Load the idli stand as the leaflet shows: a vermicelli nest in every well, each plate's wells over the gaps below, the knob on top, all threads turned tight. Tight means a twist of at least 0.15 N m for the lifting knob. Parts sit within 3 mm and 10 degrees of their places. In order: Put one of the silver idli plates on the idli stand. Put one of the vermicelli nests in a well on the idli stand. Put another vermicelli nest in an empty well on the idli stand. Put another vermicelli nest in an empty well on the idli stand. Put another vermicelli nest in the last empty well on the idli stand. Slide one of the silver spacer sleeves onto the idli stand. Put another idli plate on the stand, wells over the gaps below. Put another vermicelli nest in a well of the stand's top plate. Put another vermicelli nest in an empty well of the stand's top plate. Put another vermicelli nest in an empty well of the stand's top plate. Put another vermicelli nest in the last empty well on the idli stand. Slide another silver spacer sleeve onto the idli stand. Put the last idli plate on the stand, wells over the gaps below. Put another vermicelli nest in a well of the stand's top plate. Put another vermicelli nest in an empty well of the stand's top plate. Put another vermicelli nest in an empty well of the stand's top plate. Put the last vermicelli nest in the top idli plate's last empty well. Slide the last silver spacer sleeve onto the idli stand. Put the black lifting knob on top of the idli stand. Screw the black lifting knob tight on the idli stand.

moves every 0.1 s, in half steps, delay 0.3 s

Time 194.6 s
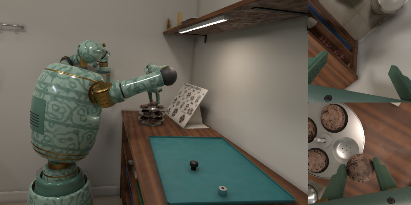C511 R508571607516597520577500437046e520520527 L411556666499600500428500569110e342519673

R500516535
R498522548
R498526548
R499526531
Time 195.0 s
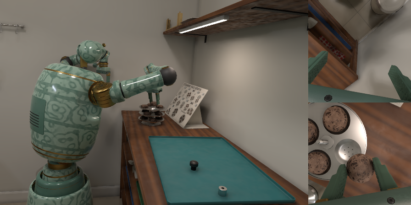C511 R508572610516597520577500437046e520521529 L411556666499600500428500569110e342519673

R500524515
R499522504
R498520499501500498510
R499512498
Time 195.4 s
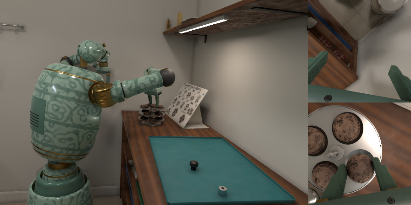C511 R508578618516597520577500437046e519523538 L411556666499600500428500569110e342519673

hold
hold
hold
hold
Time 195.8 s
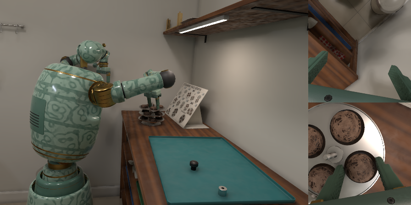C511 R508581618517596520577500437056e519525539 L411556666499600500428500569110e342519673

R501472498
R502448492500500500486
R510442466502502501500
R521454431502504501500
R530478407502506499500
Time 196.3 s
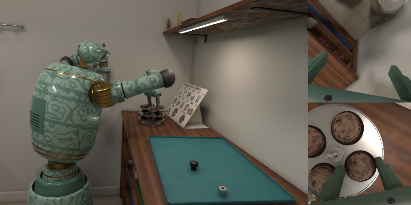C511 R508578618517596520577500437056e519524538 L411556666499600500428500569110e342519673

R532500395503506497500
R532512393503506497500
R532512393501506498500
R533512391501508498500
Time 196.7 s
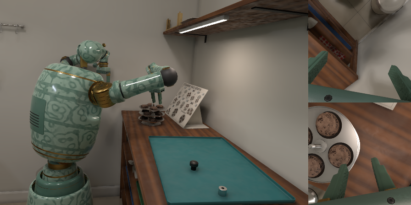C511 R513570603518596522575501434042e520521525 L411556666500600500428500569110e342519673

R534514389501508498500
R534512389501506496500
R534512389501506496500
R533512391501508496500
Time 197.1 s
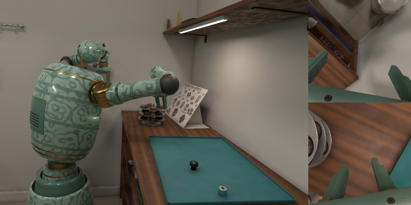C511 R520573581521595523572501431042e520528500 L411556666500600500428500569110e342519673

R533514391501508498500
R533514391501508498500
R533512391501508496500
R533512391501508496500e429572437
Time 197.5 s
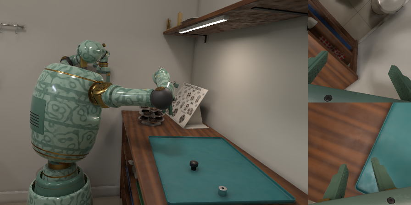C511 R527576557525594524569501427042e512540477 L411556666500600500428500569110e342519673

R533512391501506496500
R533514391501506496500
R533514391501508498500
R535514391501508498500e435534468
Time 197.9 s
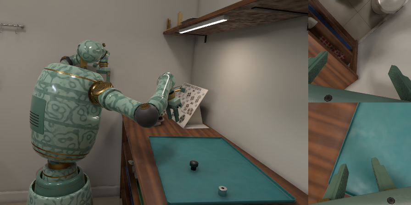C511 R534578535528593525565501424042e498555461 L411556666500600500428500569110e342519673

R535512390501508496500e440530476
R534512389499508496500e446522479
R533512391499508496500e455512484
R534514389501508496500e458506485
